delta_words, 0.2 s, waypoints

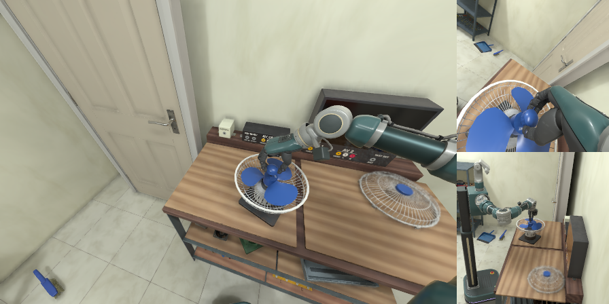R 145 383 343, 0 100 0, -92 0 38, 28, tips 15 23 125, 24 66 125, 6 66 125, -10 43 56, -22 42 51. Base. Camera 594, 0 67 74, 100 0 0

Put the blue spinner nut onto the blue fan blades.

R right 3 down 6 near 1 close 15t501511498i499494498m500495498r500500500l500500500 B500500500
